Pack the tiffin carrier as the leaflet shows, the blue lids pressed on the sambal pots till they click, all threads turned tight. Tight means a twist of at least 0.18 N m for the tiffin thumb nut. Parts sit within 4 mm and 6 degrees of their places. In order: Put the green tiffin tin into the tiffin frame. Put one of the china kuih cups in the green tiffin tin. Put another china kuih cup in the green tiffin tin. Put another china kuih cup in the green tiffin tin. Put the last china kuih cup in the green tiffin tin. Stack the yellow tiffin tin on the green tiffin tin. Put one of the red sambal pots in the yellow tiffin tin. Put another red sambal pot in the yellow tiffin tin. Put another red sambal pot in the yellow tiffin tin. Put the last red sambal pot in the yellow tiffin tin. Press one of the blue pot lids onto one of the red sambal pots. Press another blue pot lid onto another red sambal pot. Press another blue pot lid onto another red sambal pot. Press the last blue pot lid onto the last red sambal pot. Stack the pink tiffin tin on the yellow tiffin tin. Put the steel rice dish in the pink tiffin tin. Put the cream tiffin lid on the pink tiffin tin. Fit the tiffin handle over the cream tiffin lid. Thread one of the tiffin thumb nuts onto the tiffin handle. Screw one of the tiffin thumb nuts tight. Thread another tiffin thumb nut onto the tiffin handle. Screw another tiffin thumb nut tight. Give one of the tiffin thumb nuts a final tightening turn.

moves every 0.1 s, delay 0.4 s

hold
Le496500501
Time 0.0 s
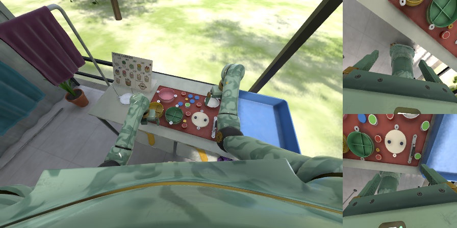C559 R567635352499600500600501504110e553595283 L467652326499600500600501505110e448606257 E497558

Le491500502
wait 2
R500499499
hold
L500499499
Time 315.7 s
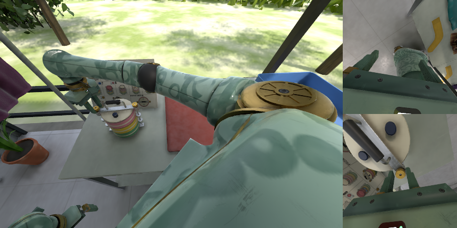C552 R414599336500600499484499401032e486551330 L413654235500600499564500577110e457612180 E450552

hold
hold
R501499500
hold
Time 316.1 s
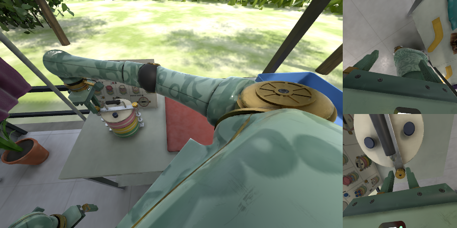C552 R414599336500600499510499400032e486551330 L413654235500600499564500577110e457612180 E450552

R501499500500514500500
R501499500500535500500
R501499500500548500500
R501499500500552500500
R501499500500553500500
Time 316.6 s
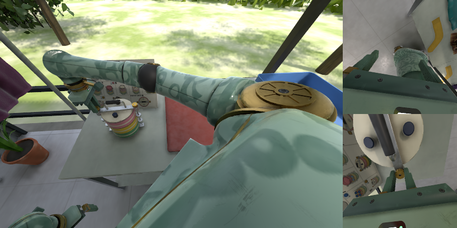C552 R414599336500600499507499400023e486551330 L413654235500600499564500577110e457612180 E450552

R501499501500553501500
R501499501500553501500
R501499501500554501500e501492504
R501499501500553501500
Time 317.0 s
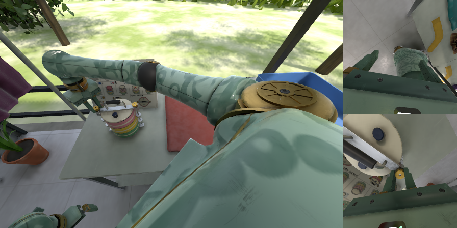C552 R414599336500600500441500419023e486549330 L413654235500600499564500577110e457612180 E450552

R502499501500553501500
R502499501500553501500
R502499501500553501500
R503499501500554501500
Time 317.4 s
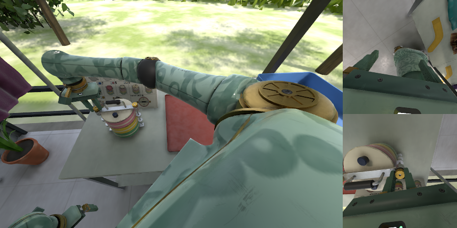C552 R414599336500600500401500485023e486547331 L413654235500600499564500577110e457612180 E450552

R503499501500553501500
R503499501500552501500e503491504
R503499501500552500500
R503499501500553500500
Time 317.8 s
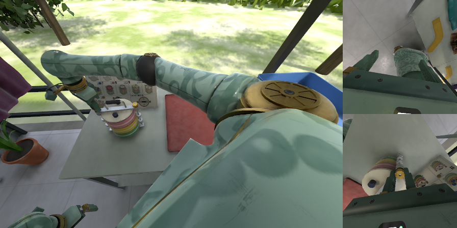C552 R414599336501600500420501559023e486544332 L413654235500600499564500577110e457612180 E450552

R504499500500553500500
R504499500500554500500
R504499500499553500500
R503499500499552501500
